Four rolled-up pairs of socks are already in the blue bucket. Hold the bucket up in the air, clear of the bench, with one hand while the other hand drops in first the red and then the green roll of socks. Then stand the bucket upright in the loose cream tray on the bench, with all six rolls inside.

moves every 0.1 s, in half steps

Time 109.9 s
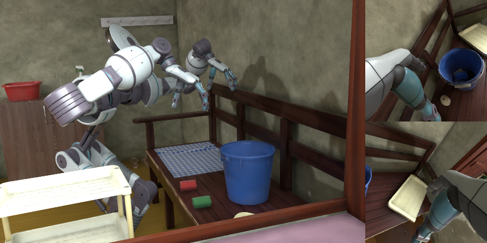C513 R502565605501600500587499451119t521486652i530630654m506630655e401548541 L549569742500600500413500549119t521514652i530370654m506370654e504573851

hold
Rt500503501i500497501m500496500
R501500503t500507501i500493501m500493500
Rt500510501i500490501m500490500
Rt500511500i500490500m500489500
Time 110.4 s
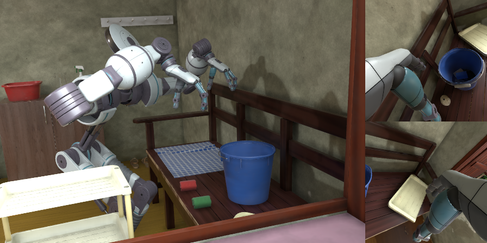C513 R503565605501600500587499451105t522495653i530620655m506622654e401548541 L549569742500600500413500549119t521514652i530370654m506370654e504573851

Rt500510500i500490500m500489500
Rt500510500i500490500m500489500
Rt500511500i500490500m500489500
Rt500506500i500491500m500495500
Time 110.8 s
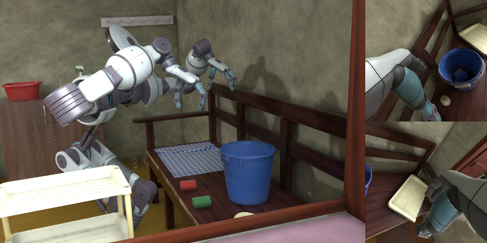C513 R502565605501600500587499451079t521508653i530607655m506608654e401548541 L549569742500600500413500549119t521514652i530370654m506370654e504573851

R500502500t500505500i500496500m500495500
R502502501502500501500t500501500i500501500m500499500
R504506506504502500500t500512500i500494500m500495500
R505510512508504502500t500501500i500498500m500498500
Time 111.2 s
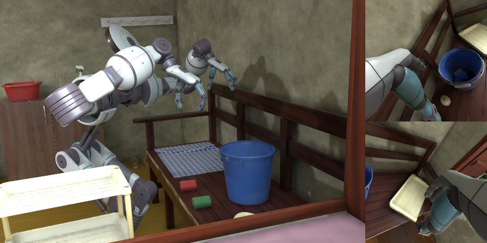C513 R503565606501600502587500450068t522515653i530602655m506604655e402548541 L549569742500600500413500549119t521514652i530370654m506370654e504573851

R506514519514506503500t500505500i500497500m500497500e504498500
R508516524518508504500t500497500i500502500m499500500e508494502
R509520531524510505500m500501500e512496504
R513524538528514507500m500501500e513494502
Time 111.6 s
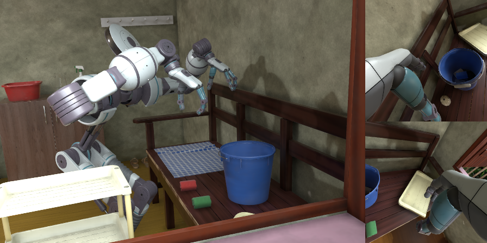C513 R505569612498599516583511446069t521514653i530603655m506603655e404548542 L549568742500600500413500549119t521514652i530370654m506370654e504573851

R513528542531516509500e518496504
R515528546535520511500e519500503
R515528550539524512500e520494505
R514530554541528516500e521498503
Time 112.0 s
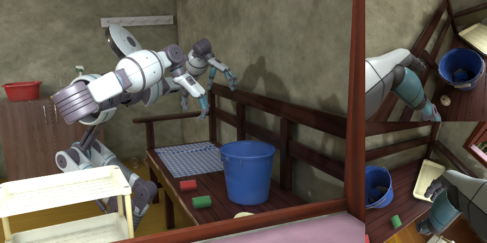C513 R507575623494591541573532439070t521513653i530603655m506604655e407547542 L549569742500600500413500549119t521514652i530370654m506370654e504573851

R515528556542532519500e522496504
R516530559544536524500e527500504
R517526560545540527500e528494507
R517528560547544532500e528494507
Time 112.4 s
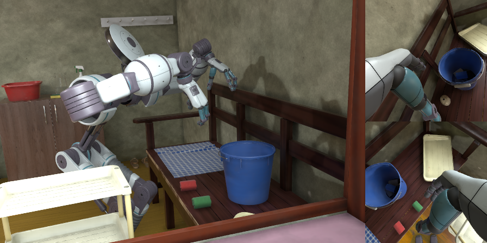C513 R511580636494573568548562438070t521513653i530603655m506604655e413546544 L549569742500600500413500549119t521514652i530370654m506370654e504573851

R521524557546550534500e529490510
R522526555545554540500e530496508
R525524553545556544500e530496508
R527524549542560550500e530496508
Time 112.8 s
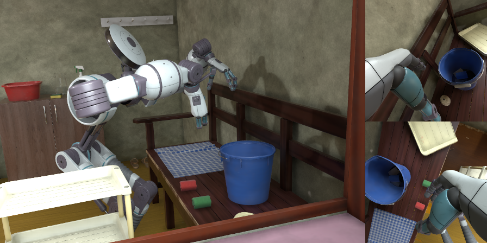C513 R516584649507547588504588453070t521513653i530603655m506604655e419545545 L549569742499600500413499549119t521514652i530370654m506370654e504573851

R530524544541562553500e532492511
R532522540537564556500e532490511 Le498496499
R534528535534566562500e534494512
R537528529533566565500e532496511
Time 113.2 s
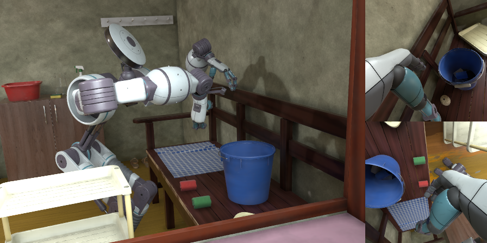C513 R524588657533531589452587487070t521513653i530603655m506604655e426543548 L548569742500600500413500549119t521514652i530370654m506370654e503573851

R539530524531566569500e532494511
R538532519530566571500e530494512
R538534514527566571500e529492514 Le500502500
R539532508525564572500e529490514
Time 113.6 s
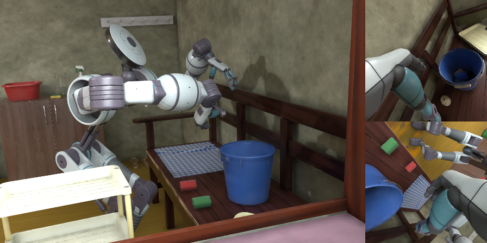C513 R533594660556537575421551534070t521513653i530603655m506604655e432542551 L549568742500600500413500549119t521514652i530370654m506370654e504573851

R537538507524562574500e530494515 Le500504500
R539536502523562571500e527494513
R538538499523560571500e525496512
R534536494521558571500e523498512
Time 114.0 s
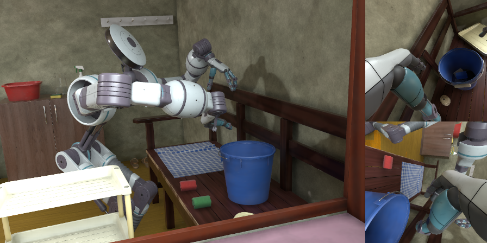C513 R541603659560557557430502572070t521513653i530603655m506604655e438540554 L549569742499600500413500549119t521514652i530370654m506370654e504573851

R535534493520554568500e524490514
R533536492520552563500e524492514
R534532490519550561500e521492512
R530532488516548557500
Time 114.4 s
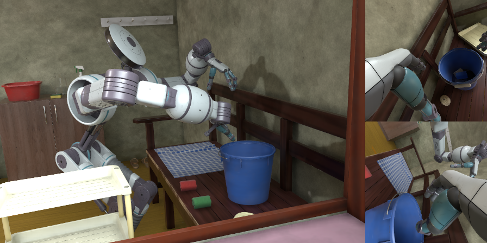C513 R548611657548575545468466589070t521513653i530603655m506604655e443539557 L549569742500600500413500549119t521514652i530370654m506370654e504573851

R529528486516544553500
R527528486517540546500
R525526486515538541500
R525522486513534538500
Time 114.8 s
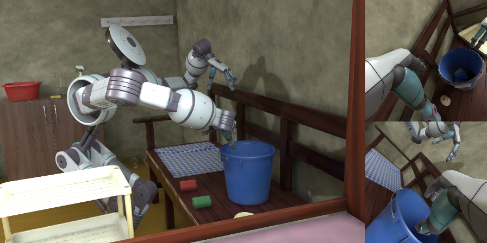C513 R553617654534584543508452587070t521513653i530603655m506604655e446539559 L549569742500600500413500549119t521514652i530370654m506370654e504573851

R522516486513530533500e513488509
R519516489511526528500e512490508
R516514490508522524500e508496506
R512512490506516519500e505500503
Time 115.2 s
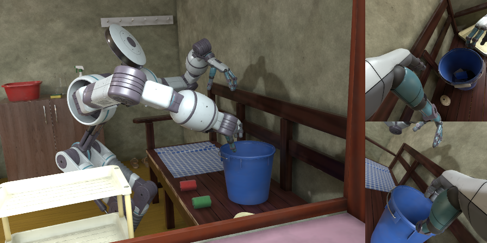C513 R556620652524586544532450580070t521513653i530603655m506604655e449537560 L549569742500600500413500549119t521514652i530370654m506370654e504573851

R509508491505512513500
R506504496503508508500
R503502499
R500500500500502500500
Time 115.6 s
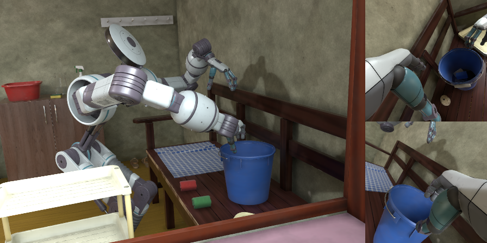C513 R557621651522587545539450578070t521513653i530603655m506604655e449537561 L549569742500600500413500549119t521514652i530370654m506370654e504573851

hold
R500500500
hold
R504516502t500504500i500497500m500496500
R507540504t500507500i500493500m500493500
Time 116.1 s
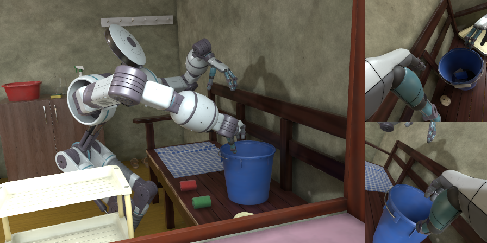C513 R557621651522587545539450578069t521514653i530603655m506603655e449538561 L549569742500600500413500549119t521514652i530370654m506370654e504573851

R509570504t500510500i500490500m500490500
R509588504t500511500i500489500m500489500
R508596506t500510500i500493500m500489500
R505596507t500502500i500494500m500495500
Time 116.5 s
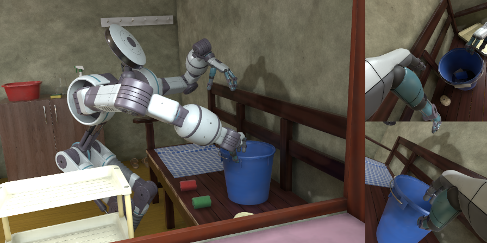C513 R559638652522587545539450578044t522526653i530591655m506590655e454550561 L549569742500600500413500549119t521514652i530370654m506370654e504573851

R505588509t500502500i500495500m500496500
R503578508t500499500i500498500m500499500
R502562505t500509498i500494498m500496499
R501546503t500501500i500499500m500499500e510532507
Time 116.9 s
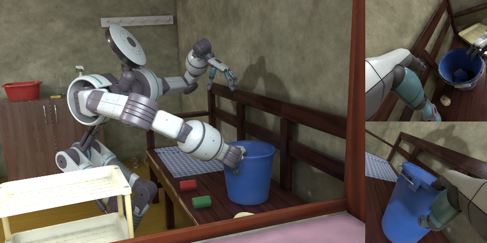C513 R560654653522587545539450578037t522528653i530586655m506586654e457563563 L549569742500600500413500549119t521514652i530370654m506370654e504573851

R501528503t500503500i500498500m500499500e508516506
Rt500499501i500502501m500501501
Rm500501500
R501504498
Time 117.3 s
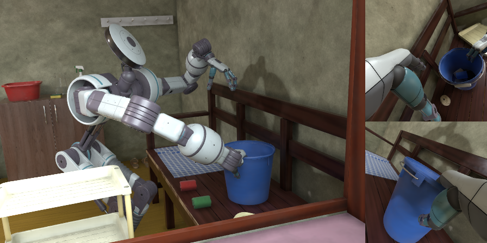C513 R560657654522587544539450578036t522530653i530587655m506586655e458564563 L549569742500600500413500549119t521514652i530370654m506370654e504573851

Rt500501500i500499500m500499500
Rt500504500m500495500 L503514499499504502500t500497501i500503501m500504500
R497504496t500506500 L509536500498508504500t500493501i500507501m500507500
Rm500495500 L511562496497514505500t500490501i500510501m500510500
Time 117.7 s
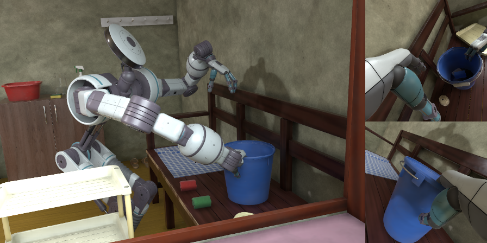C513 R560657653522587544539451578029t522535653i530586655m506582655e458564564 L549573742498600499415499552112t522508653i530376655m506375654e504577851

Rt500505500m500495500 L508582493495520506500t500494500i500504500m500505500
Rt500504500m500495500 L499596488493528510500t500496500i500503500m500505500
Rt500504500m500495500 L488602483492534512500t500496501i500502500m500502500
Rt500504500m500495500 L479600479492536512500t500487502i500509501m500505500
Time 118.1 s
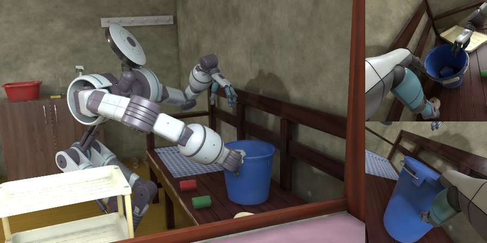C513 R560658653522587544539451578021t522539653i530586655m506576655e458564563 L548592739491599495428497569100t522502654i530381655m506381654e500600847

Rt500505500m500495500 L474594476490536511500t500499500i500501500m500501500
Rt499505500m500495500 L469590473489536513500t500496500i500501500m500502500
Rt499505500m500495500 L467586472491536513500t500506499i500497499m500499500
Rt500505500m500497500 L461586470491536513500
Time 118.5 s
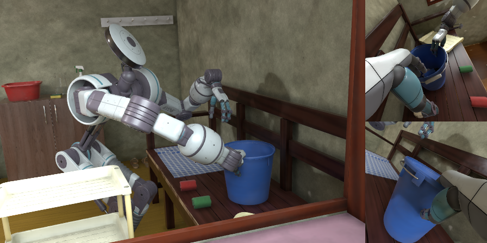C513 R560658653522587544539451578013t521545654i530586655m506571655e458564563 L541611734481598492448496585096t522499654i530383655m506382654e493617843

R499504497t500505500m500500499 L457586470491536513500
Rt500501500i500498500m500498499 L453590468491536513500i500499500
Rt501514494i500489497m500493497 L450592466491534513500
R498504499t503528488i500479494m501487495 L448594465493530510500e465554481
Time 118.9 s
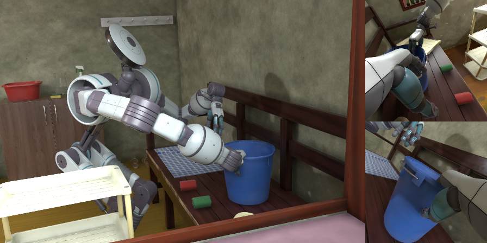C513 R560658653522587544539451578006t521548653i530580653m505570655e458564563 L531629727470595493471498596099t521502654i530382655m506382654e487628840

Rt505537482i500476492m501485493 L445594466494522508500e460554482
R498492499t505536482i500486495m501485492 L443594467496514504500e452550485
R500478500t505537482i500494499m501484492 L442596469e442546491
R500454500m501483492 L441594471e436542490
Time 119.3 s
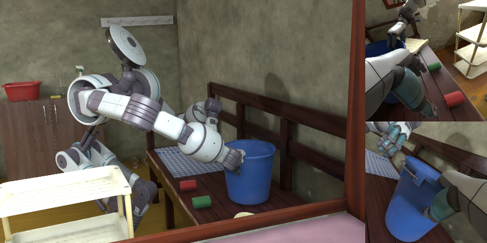C513 R560656653521588543539452579000t521550653i530570651m506569655e458562563 L519649720466594493479500598100t521502654i530382655m506382654e478638837

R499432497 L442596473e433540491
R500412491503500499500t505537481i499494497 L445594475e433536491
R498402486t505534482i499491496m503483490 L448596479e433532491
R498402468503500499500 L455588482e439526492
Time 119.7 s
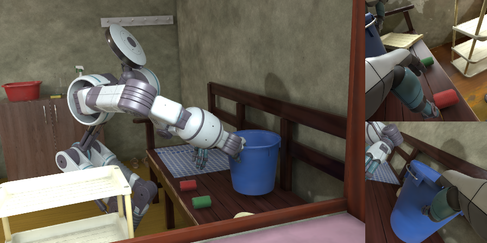C513 R559639651521588542540453579000t523554651i529574652m505568655e456549563 L508668715466594493479500598100t522502654i530382655m506382654e464645835

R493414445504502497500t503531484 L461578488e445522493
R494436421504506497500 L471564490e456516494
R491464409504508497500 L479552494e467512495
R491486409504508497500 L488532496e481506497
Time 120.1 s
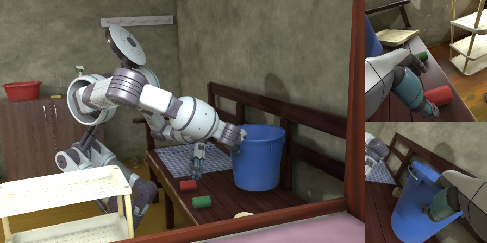C513 R558628635523589540543454578000t524554651i529574652m506568655e447539559 L502681713467594493479500598100t522502654i530382655m506382654e455649834

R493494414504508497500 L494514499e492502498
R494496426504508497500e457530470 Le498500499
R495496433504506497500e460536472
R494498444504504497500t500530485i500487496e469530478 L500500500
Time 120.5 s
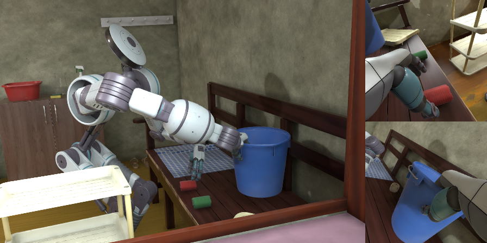C513 R557628620524589539547454575000t524554651i529574652m506568655e440542554 L502682713467594493479500598100t522502654i530382655m506382654e454649834

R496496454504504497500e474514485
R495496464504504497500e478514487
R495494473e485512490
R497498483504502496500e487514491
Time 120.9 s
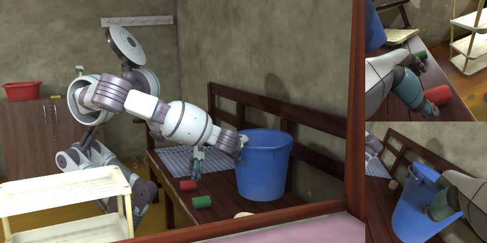C513 R556628613525589539549454574000t524553651i529574653m506567655e436543552 L502682713467594493479500598100t522502654i530382655m506382654e454649834

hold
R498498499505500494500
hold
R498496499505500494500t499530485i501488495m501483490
